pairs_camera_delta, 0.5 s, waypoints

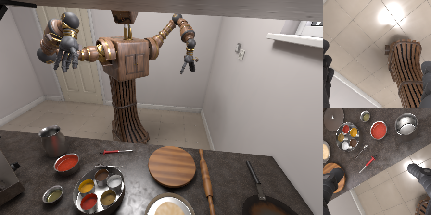R -452 -195 712, -2 100 -3, -82 1 58, 93, tips 0 -59 145, 23 100 132, 0 52 146, -23 100 132. L 233 -330 1333, -5 86 51, -76 30 -58, 126, tips 0 76 145, 23 -74 147, 0 -74 147, -23 -74 147. Camera 660, 5 -86 -51

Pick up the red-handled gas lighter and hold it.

R: position x=+37 y=+111 z=+14 rotation rx=+12.1 ry=+12.7 rz=-6.8 grip=-36 thumb thumb_x=+0 thumb_y=+14 thumb_z=+0 index index_x=+0 index_y=+3 index_z=-3 middle middle_x=+0 middle_y=-23 middle_z=+0 ring ring_x=+0 ring_y=+3 ring_z=-3 | L: position x=+0 y=+0 z=+0
